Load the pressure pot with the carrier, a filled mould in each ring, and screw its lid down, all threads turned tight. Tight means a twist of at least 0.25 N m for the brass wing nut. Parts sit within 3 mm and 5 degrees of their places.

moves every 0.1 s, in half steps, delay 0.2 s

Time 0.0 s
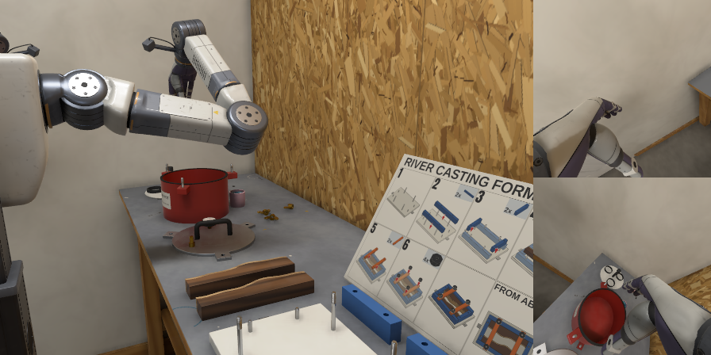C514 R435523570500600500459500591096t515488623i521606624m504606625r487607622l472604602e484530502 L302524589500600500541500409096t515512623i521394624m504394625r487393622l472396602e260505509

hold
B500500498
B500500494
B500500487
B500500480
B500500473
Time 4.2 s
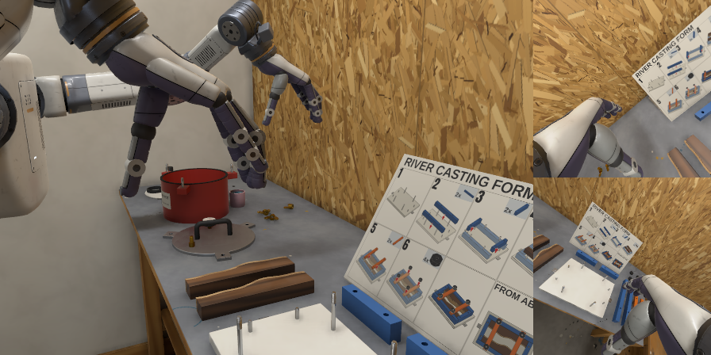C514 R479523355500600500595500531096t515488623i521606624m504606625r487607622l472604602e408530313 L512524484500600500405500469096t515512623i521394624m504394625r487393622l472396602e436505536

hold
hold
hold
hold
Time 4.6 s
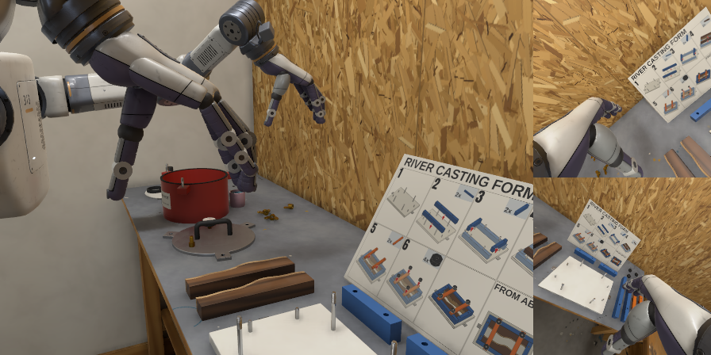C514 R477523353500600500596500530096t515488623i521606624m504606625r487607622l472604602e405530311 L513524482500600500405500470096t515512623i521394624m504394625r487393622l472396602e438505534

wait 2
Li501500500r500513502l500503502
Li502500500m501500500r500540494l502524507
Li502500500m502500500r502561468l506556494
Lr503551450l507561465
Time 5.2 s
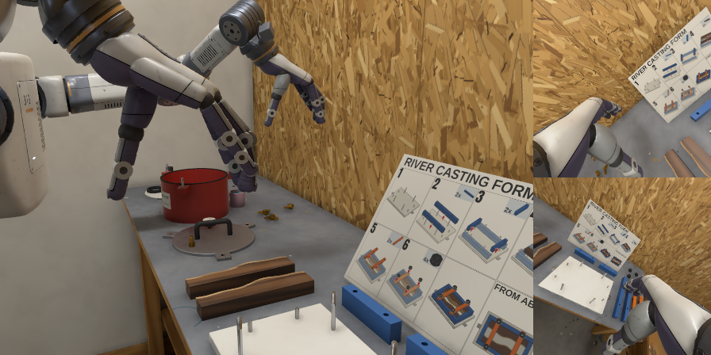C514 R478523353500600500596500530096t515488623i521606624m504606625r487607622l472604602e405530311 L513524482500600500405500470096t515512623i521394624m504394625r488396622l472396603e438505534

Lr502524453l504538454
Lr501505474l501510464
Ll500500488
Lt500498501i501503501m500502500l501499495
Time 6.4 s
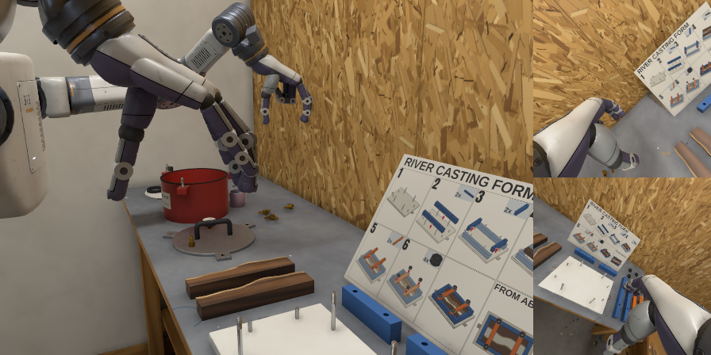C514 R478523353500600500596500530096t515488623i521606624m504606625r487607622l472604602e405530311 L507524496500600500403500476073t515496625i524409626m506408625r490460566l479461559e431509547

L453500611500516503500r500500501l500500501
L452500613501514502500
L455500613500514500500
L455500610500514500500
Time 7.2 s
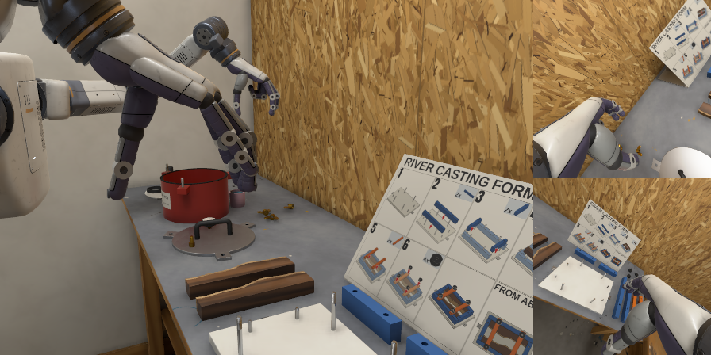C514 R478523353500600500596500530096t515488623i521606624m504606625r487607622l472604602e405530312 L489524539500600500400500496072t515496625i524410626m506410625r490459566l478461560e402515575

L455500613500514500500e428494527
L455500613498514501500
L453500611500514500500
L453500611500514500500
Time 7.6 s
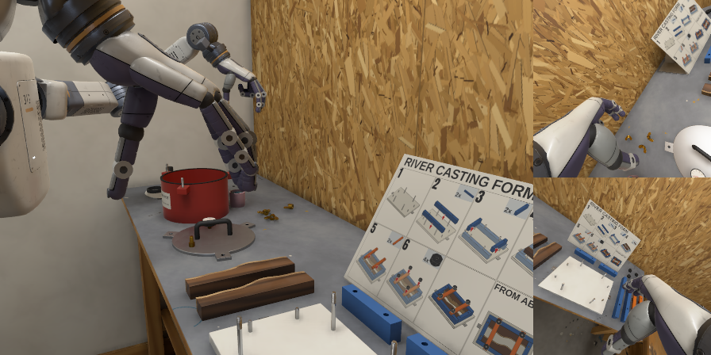C514 R478523353500600500596500530096t515488623i521606624m504606625r487607622l472604602e405530312 L480524561500600500400500506072t515496625i524410626m506410625r490459566l478461560e387516582

L453500614501514502500
L453500614501516502500
L456504609500516500500
L458510605500514500500
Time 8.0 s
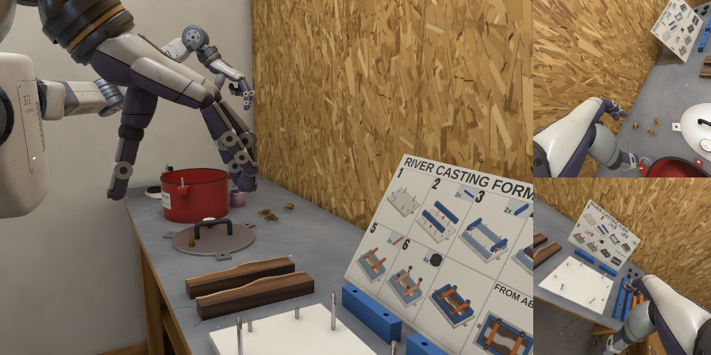C514 R478523353500600500596500530096t515488623i521606624m504606625r487607622l472604602e405530311 L471524583500600500401500515072t515496625i524410626m506410625r490459566l478461560e377515584

L462530591500512500500
L469554574501510502500
L476582558501508502500
L481602548502506499500e471522504
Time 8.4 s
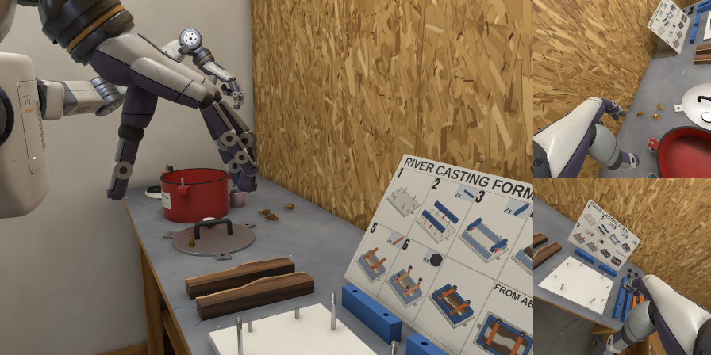C514 R478523353500600500596500530096t515488623i521606624m504606625r487607622l472604602e405530311 L463526603500600499403500525072t515496625i524410626m506410625r490459566l478461560e374515585

L484612540502504499500e470524502
L484614537500504500500
L484614537500504500500
L484614537500504500500
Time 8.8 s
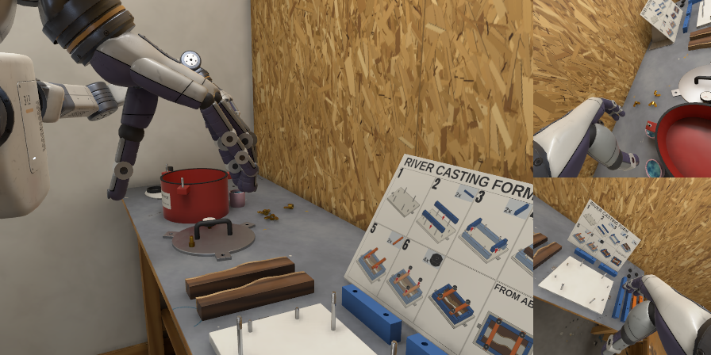C514 R478523353500600500596500530096t515488623i521606624m504606625r487607622l472604602e405530311 L458544613500600500404500529072t515496625i524410626m506410625r490459566l478461560e369519585

L486614536500504500500
L486614536500506500500
L484612537
L486604536502504499500
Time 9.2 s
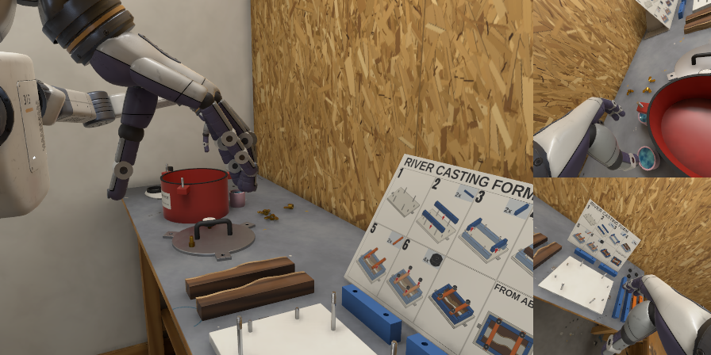C514 R478523353500600500596500530096t515488623i521606624m504606625r487607622l472604602e405530311 L455566620500600499405500532072t515496625i524410626m506410625r490459566l478461560e368526585

L488586529503504500500
L491562521
L495534510
L498512504500500500500
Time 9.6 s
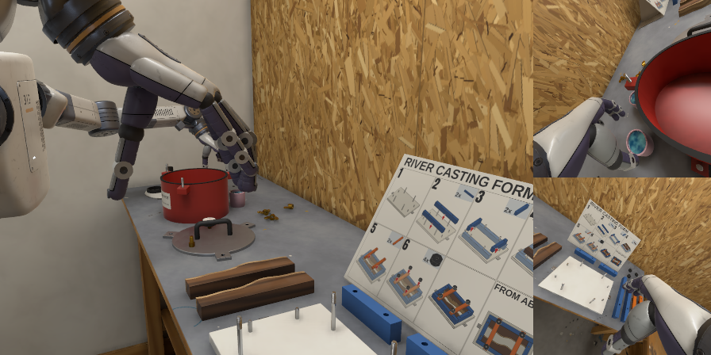C514 R478523353500600500596500530096t515488623i521606624m504606625r487607622l472604602e405530311 L453586627500600500406500535072t515496625i524410626m506410625r490459566l478461560e374533582

hold
hold
hold
hold
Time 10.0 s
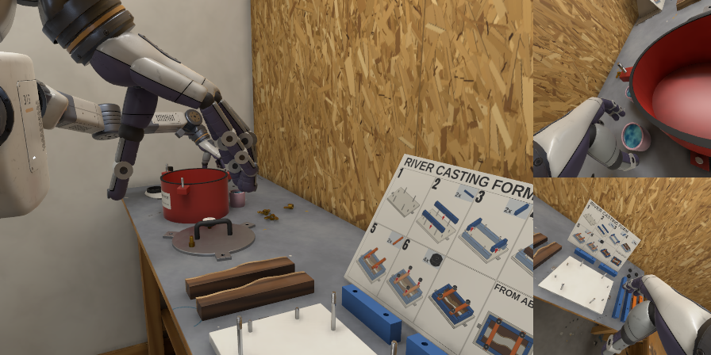C514 R477523353500600500596500530096t515488623i521606624m504606625r487607622l472604602e405530311 L452591629500600500407500536072t515496625i524410626m506410625r490459566l478461560e376534581

hold
L500506500
L499514498
L500526497
L500532497
L500538497
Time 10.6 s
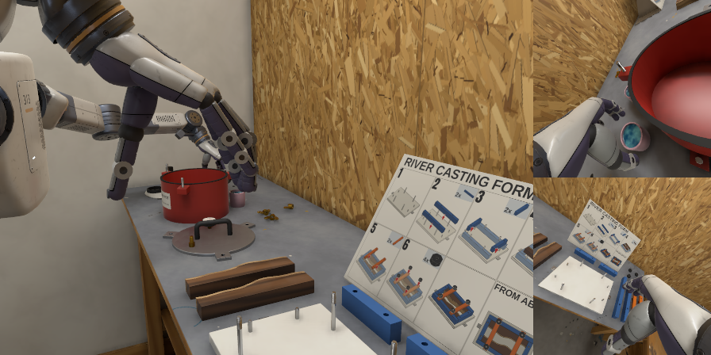C514 R478523353500600500596500530096t515488623i521606624m504606625r487607622l472604602e405530312 L452592628500600500407500536072t515496625i524410626m506410625r490459566l478461560e376535581

L499538498t500496500i500504500m500505500
L499530498t500491500
L500520500t500497500i500504500m500505500
L500510500t500497500i500504500m500505500
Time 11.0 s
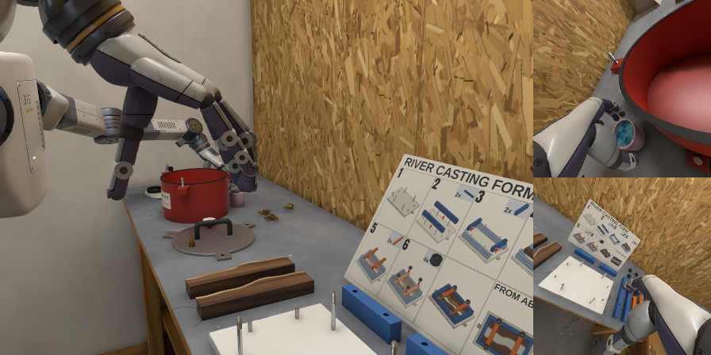C514 R478523353500600500596500530096t515488623i521606624m504606625r487607622l472604602e405530312 L452599628500600500407500536068t515495625i524412626m506412625r490459566l478461560e378537580

Lt500498500i500504500
Li500504500
Lt500497500
Lm500503500l501500499
Lt500497500i500504500m500505500l501500500
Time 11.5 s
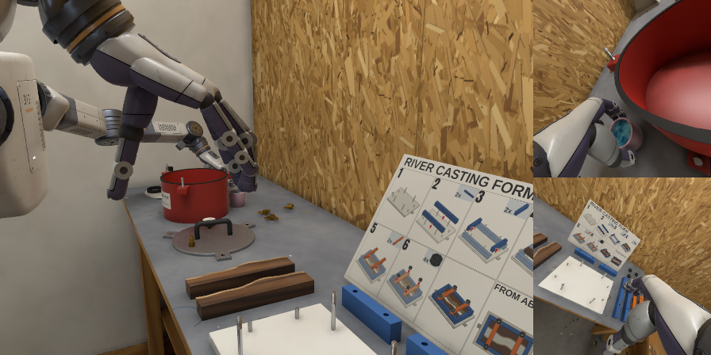C514 R478523353500600500596500530096t515488623i521606624m504606625r487607622l472604602e405530312 L452601628500600500407500536056t515489625i524418626m506418625r490459566l478461560e379538579

Lt500491500i500505500m500505500
Lt500496500i500505500m501505500
Lt500501500i500505500m501500500
Lt500497499i500503499m500503499
Lt500489498i499504499m500504498r500500498l500500498
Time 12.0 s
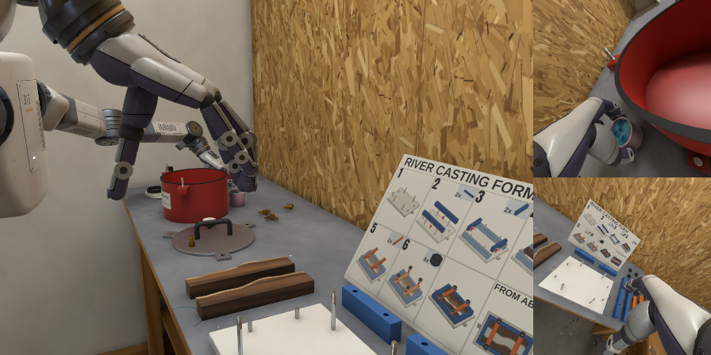C514 R478523353500600500596500530096t515488623i521606624m504606625r487607622l472604602e405530312 L452601628500600500407500536048t515485625i524422626m506422626r490459566l479461560e379538580

Lt501483497i499505499m500507498r500500497
Ll501500497
Li499508499m500508499r500500497
Lr500500497l501499497
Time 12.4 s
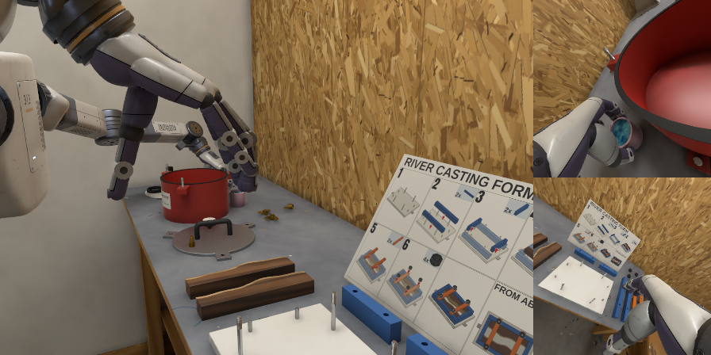C514 R478523353500600500596500530096t515488623i521606624m504606625r487607622l472604602e405530312 L452601628500600500407500536046t515484624i524423625m506423625r490460564l479461558e379538580

hold
Lr500500497l500500498
L500498500l500500498
L500492500r500499497l500500498
L497484500e491488508
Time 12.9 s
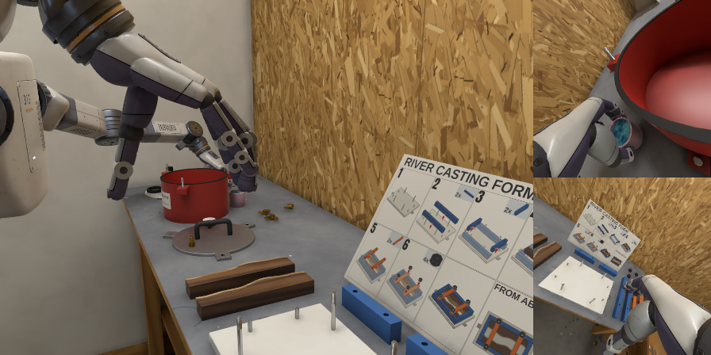C514 R478523353500600500596500530096t515488623i521606624m504606625r487607622l472604602e405530312 L452601628500600500407500536046t516484624i524423625m506423625r490460560l479460555e379538580

L487474503r500499498l500499498e476482512
L471468509
L446470517r499499498
L425478523
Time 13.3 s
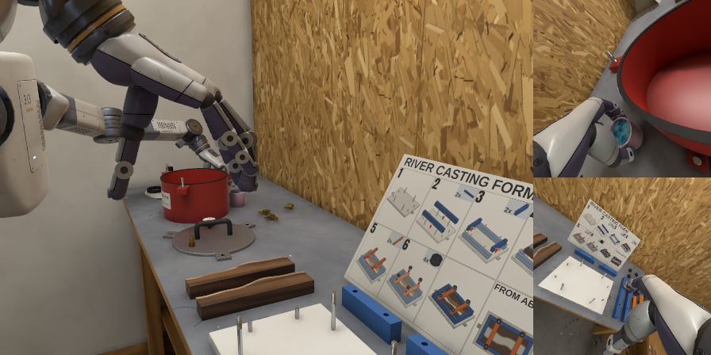C514 R478523353500600500596500530096t515488623i521606624m504606625r487607622l472604602e405530311 L451599628500600500407500536046t516484624i524423625m506423625r490459558l479460552e377536581

L407486527r499499499l500499499
L401488529
L399488529
L403490528
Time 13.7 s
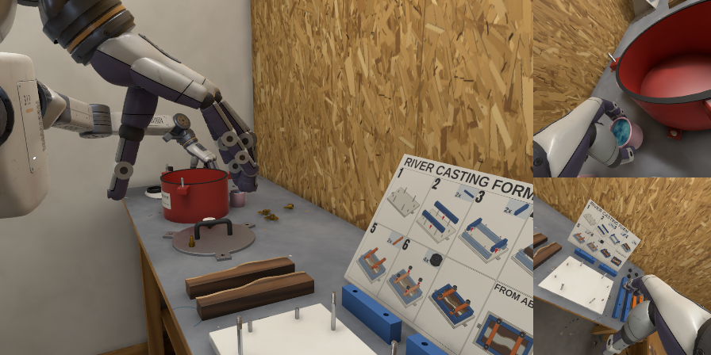C514 R478523353500600500596500530096t515488623i521606624m504606625r487607622l472604602e405530311 L438594632500600500407500536046t516484624i524423625m506423625r490458556l478459551e365533583

L413494525
L426500521
L452506515
L475510508
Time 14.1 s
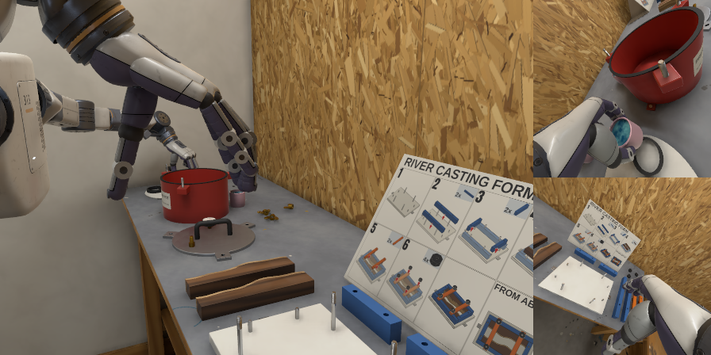C514 R477523353500600500596500530096t515488623i521606624m504606625r487607622l472604602e405530311 L419592638500600500407500536046t516484624i524423625m506423625r490458556l478458551e353529584

L491508502
hold
L500500500
hold
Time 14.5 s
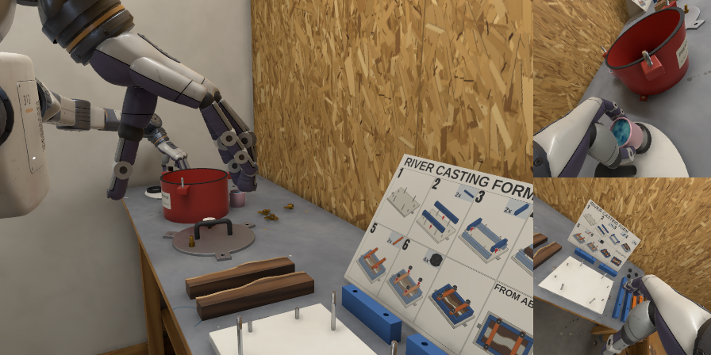C514 R478523353500600500596500530096t515488623i521606624m504606625r487607622l472604602e405530311 L413594640500600500407500536046t516484624i524423625m506423625r490458556l478458551e351529584

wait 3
L500502497
L500504497
L499508496503500500500
L499514496
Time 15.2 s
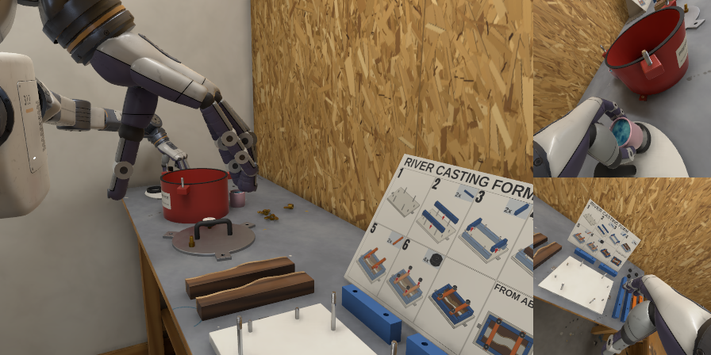C514 R478523353500600500596500530096t515488623i521606624m504606625r487607622l472604602e405530311 L413594640500600500407500536046t516484624i524423625m506423625r490458556l478458551e351529584

L497520497
L499520498502500499500
L500518500
L500514500t500489499i500505500m500506499r500499500
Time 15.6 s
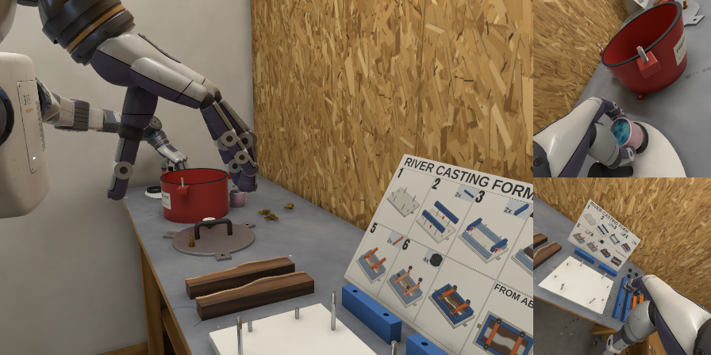C514 R477523353500600500596500530096t515488623i521606624m504606625r487607622l472604602e405530311 L412597639500600501407500536046t516484624i524423625m506423625r490458556l478458551e350529584

Lt500496500i500502500m500502500r500499500
Lt500501500i500499500m500499500r500501500
Lt500503500i500497500m500497500r500501500
Lt500505500i500495500m500495500
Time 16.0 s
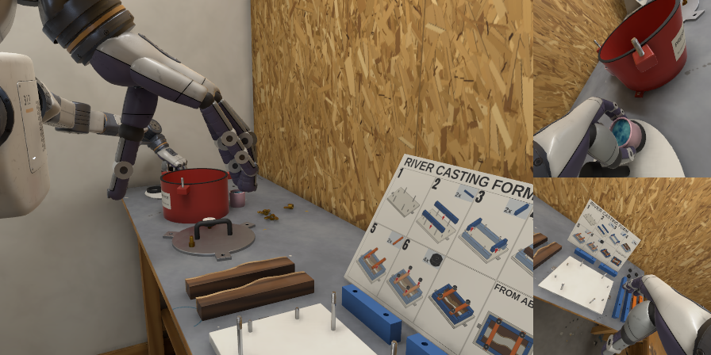C514 R478523353500600500596500530096t515488623i521606624m504606625r487607622l472604602e405530311 L412600639500600502407500536047t515485624i524423625m506423626r490457556l478458550e351531584

Lt500508500i500491500m500491500r500501504l501502502
Lt500506500i500494500m500493500l500502505
Lt500503500r500501507l500501504
Ll500501506
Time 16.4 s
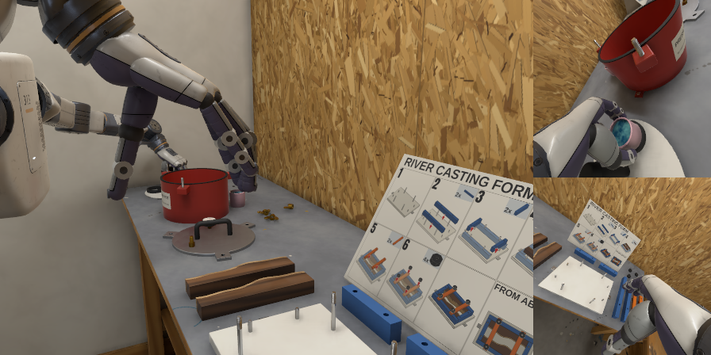C514 R478523353500600500596500530096t515488623i521606624m504606625r487607622l472604602e405530311 L412600639500600502407500536057t515490624i524417626m506418626r490458557l478459551e351531584

Lr500500504
Lr500500502l501501504
Lr500500502
hold
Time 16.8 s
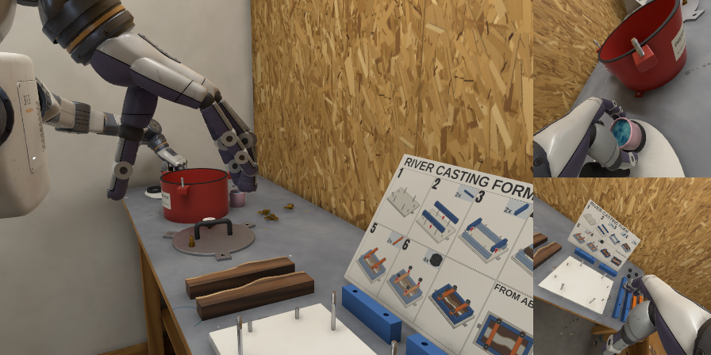C514 R478523353500600500596500530096t515488623i521606624m504606625r487607622l472604602e405530311 L412600639500600502407500536064t515493624i524414625m507413626r490459564l478461558e351531584

hold
L500488500
L501470502t500504500i500496500m500496500
L505442506499492498500
L513418512499480498500
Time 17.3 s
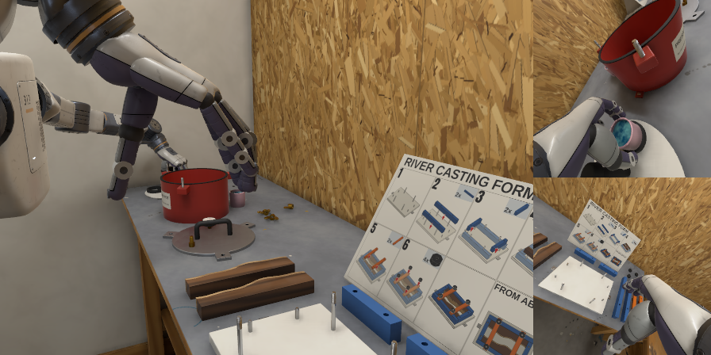C514 R478523353500600500596500530096t515488623i521606624m504606625r487607622l472604602e405530311 L412598639500600502407500536064t515493624i524414626m507413626r490459566l479461560e350530584

L524410524499464496500
L536418535499450493500
L544444542498440491500
L550468546498432491500
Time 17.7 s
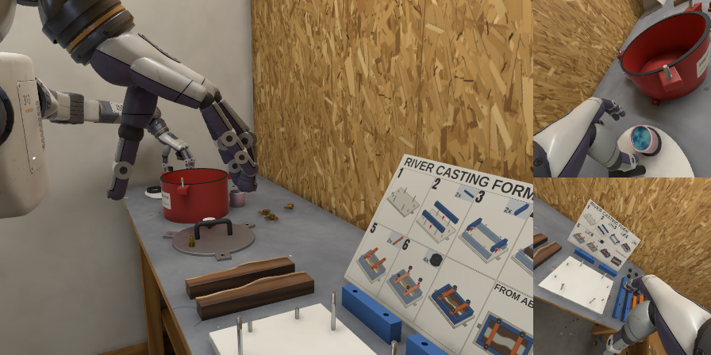C514 R477523353500600500596500530096t515488623i521606624m504606625r487607622l472604602e405530311 L416583642502600501402501520072t515497624i524410626m507410626r490459566l479461560e347524584

L553488549499428490500
L552498551502426490500e510498502
L552506548503426492500
L553512549505426490500
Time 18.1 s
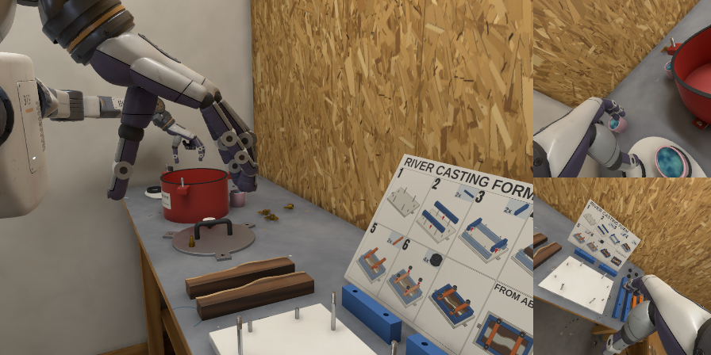C514 R478523353500600500596500530096t515488623i521606624m504606625r487607622l472604602e405530311 L425577651507600502403507475072t515497624i524410626m507410626r490459566l479461560e346522585

L555526548506426492500
L553540549508426493500
L555550548508428493500
L552552545509434495500
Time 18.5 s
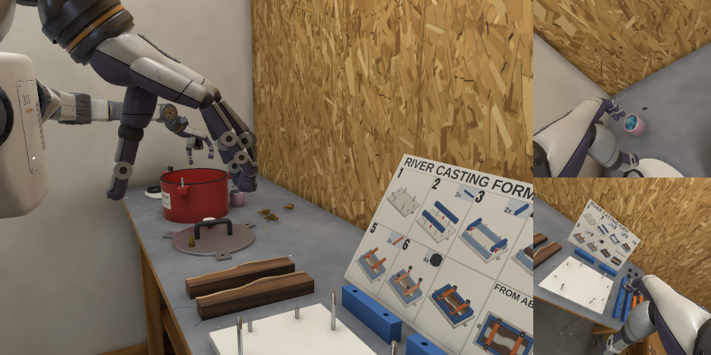C514 R477523353500600500596500530096t515488623i521606624m504606625r487607622l472604602e405530311 L435580661510599509427513433072t515497624i524410626m507410626r490459566l479461560e352524585

L540542534507448496500
L527530522507464499500
L512516511506480500500
hold
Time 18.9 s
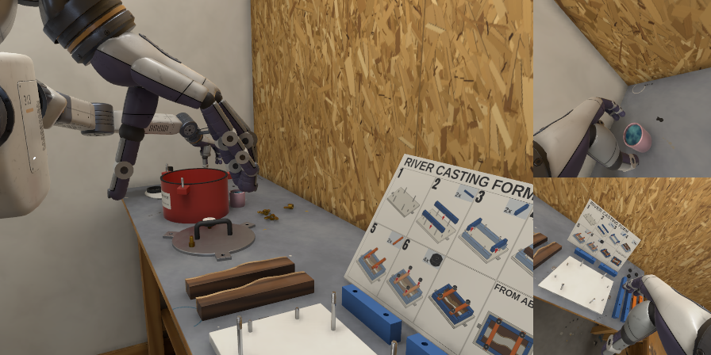C514 R478523353500600500596500530096t515488623i521606624m504606625r487607622l472604602e405530311 L444588669508598516460519410072t515497624i524410626m507410626r490459566l479461560e369532583

hold
hold
hold
hold
hold
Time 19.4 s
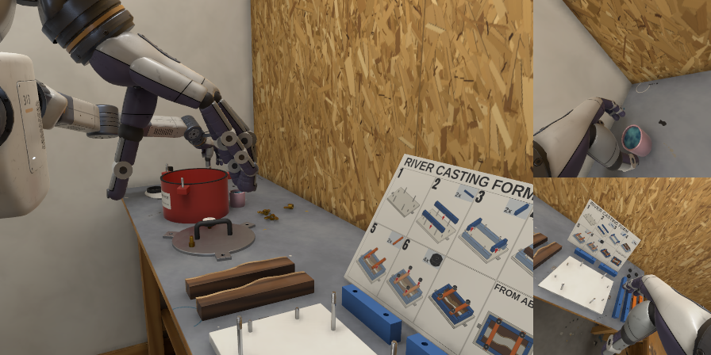C514 R478523353500600500596500530096t515488623i521606624m504606625r487607622l472604602e405530311 L445590670507598519465520409072t515497624i524410626m507410626r490459566l479461560e373534582

L498506501
L500514503
L501526504
L501534504
L501538504497500500500
L501538504t500495500i500505500m500505500
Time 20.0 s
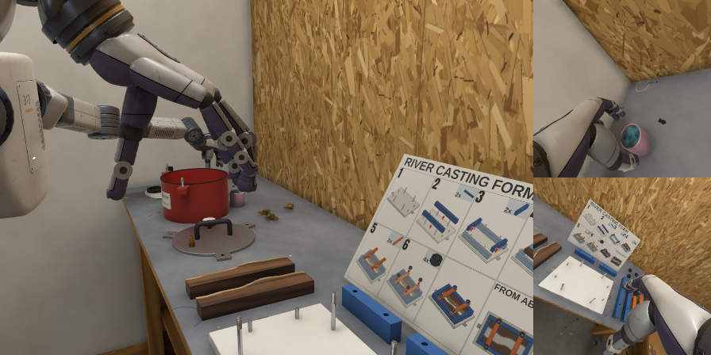C514 R477523353500600500596500530096t515488623i521606624m504606625r487607622l472604602e405530311 L445592670507598519465520409072t515497624i524410626m507410626r490459566l479461560e375535581

L503530503
L501520502t500495500m500505500
L500510503t500496500i500505500m500505500
Lt500496500
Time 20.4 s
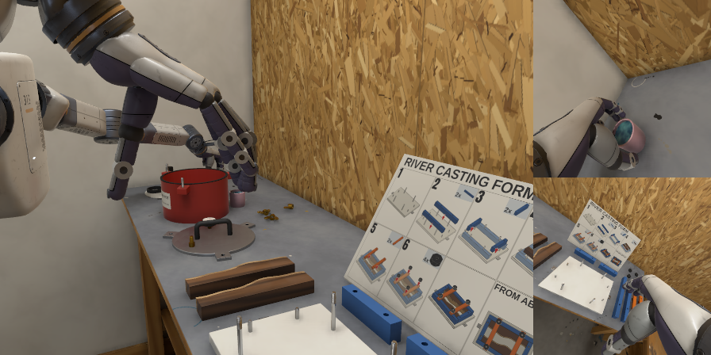C514 R478523353500600500596500530096t515488623i521606624m504606625r487607622l472604602e405530311 L445599671507598517465519408065t515493624i524414626m507413626r490459566l479461560e380538579

Lt500498500i500501500m500501500
Lt500493500i499503500m500504499r500500499l500499499
Lt500491500i500505500m500505500r500500501l500499500
Lt500491500m500505500
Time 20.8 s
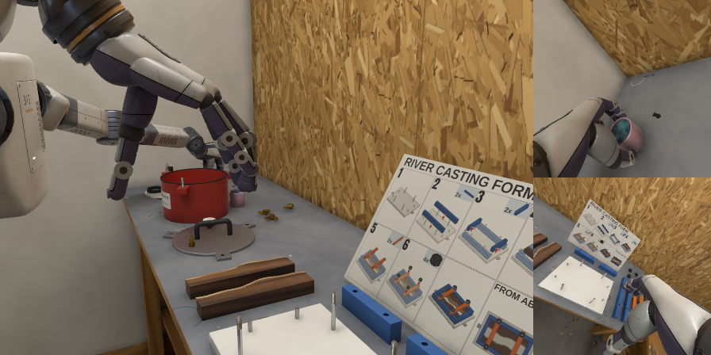C514 R478523353500600500596500530096t515488623i521606624m504606625r487607622l472604602e405530311 L445601671507598518465519408056t515489624i524418626m506418626r490459566l479461560e381538579

Lt500502500i500505500m499500500l500500501
Lt500497499i500502499m500502499r500500499
Lt500490498i499504499m500505498r500500497l500500498
Lt501483497i499505499m500507498l501500497
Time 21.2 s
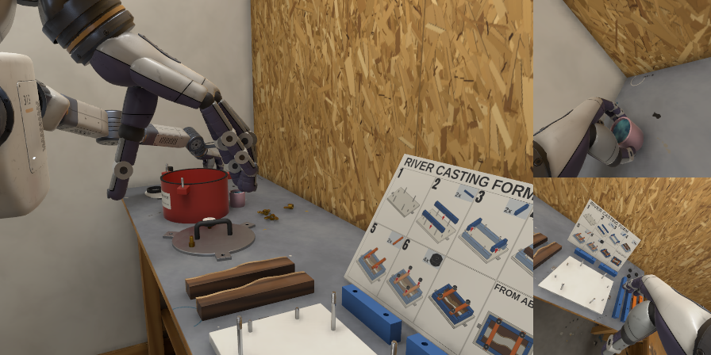C514 R478523353500600500596500530096t515488623i521606624m504606625r487607622l472604602e405530311 L445601671507598518465519408049t515485625i524421626m506421626r490460566l479461560e381538579

Lt501485498i499506500m500506499r500500497
Li499508499m500507499r500500497l501499497
hold
Lr500500497l500500498
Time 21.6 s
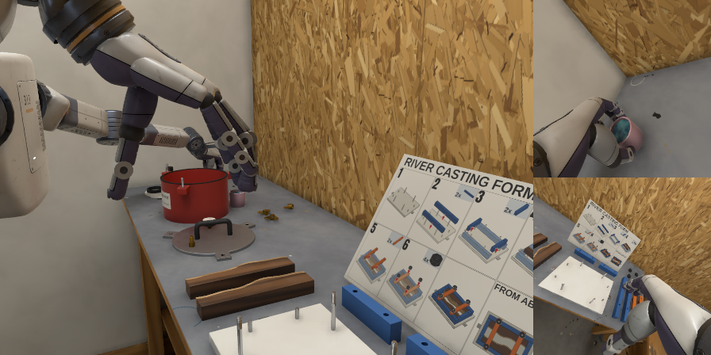C514 R478523353500600500596500530096t515488623i521606624m504606625r487607622l472604602e405530311 L445601672507598518465519408047t515483624i524422625m506421625r490460563l479461557e381538579

Lr500500497l500500498
L500498500
L500492500t501485498r500499497l500499498
L497484500500498500500
L485472497500492500500
